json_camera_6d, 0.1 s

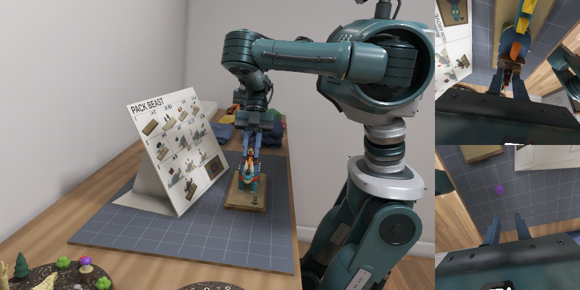R 105 -72 1411, -7 96 27, -99 -11 12, 30. L 95 25 1142, -13 97 -20, 99 11 -12, 22. Base. Camera 461, 7 -96 -28
{"right": {"position": [0.105, -0.072, 1.411], "rotation": [-0.148, 0.256, -0.955, -0.987, -0.106, 0.125], "gripper": 0.030}, "left": {"position": [0.095, 0.025, 1.142], "rotation": [0.091, 0.212, 0.973, 0.988, 0.106, -0.116], "gripper": 0.022}, "base": [0.000, 0.000, 0.000]}

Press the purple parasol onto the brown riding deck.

{"right": {"position": [0.105, -0.072, 1.411], "rotation": [-0.148, 0.256, -0.955, -0.987, -0.106, 0.125], "gripper": 0.030}, "left": {"position": [0.095, 0.022, 1.141], "rotation": [0.091, 0.212, 0.973, 0.988, 0.106, -0.116], "gripper": 0.030}, "base": [0.000, 0.000, 0.000]}
